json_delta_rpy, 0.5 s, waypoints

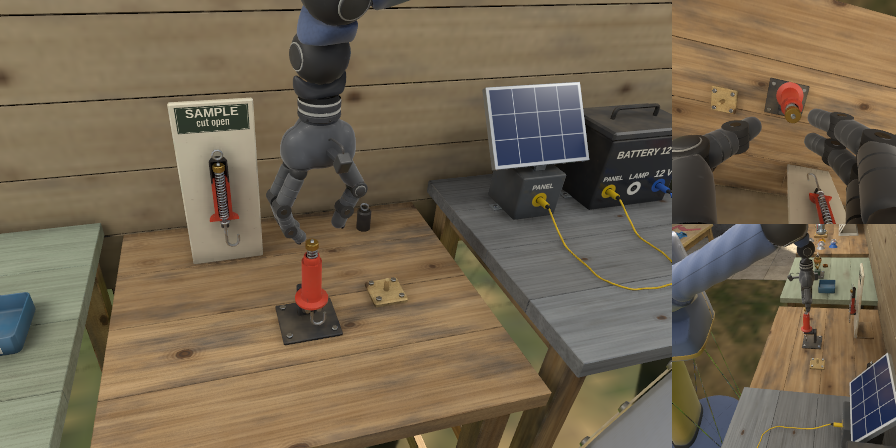R 651 45 242, 2 0 -100, 4 100 0, 50, tips 0 -37 176, 15 36 178, -15 35 178. Base. Camera 60 318 678, 74 -38 -56, -44 -90 3

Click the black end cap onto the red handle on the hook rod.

{"arm": {"position": {"x": 58.4, "y": -56.7, "z": 19.3}, "rotation": {"roll": -4.3, "pitch": -4.7, "yaw": 38.8}, "grip": 0.34, "thumb": {"thumb_x": 0.0, "thumb_y": -0.4, "thumb_z": 0.0}, "index": {"index_x": 0.0, "index_y": 0.6, "index_z": -0.1}, "middle": {"middle_x": 0.0, "middle_y": 0.5, "middle_z": -0.1}}}
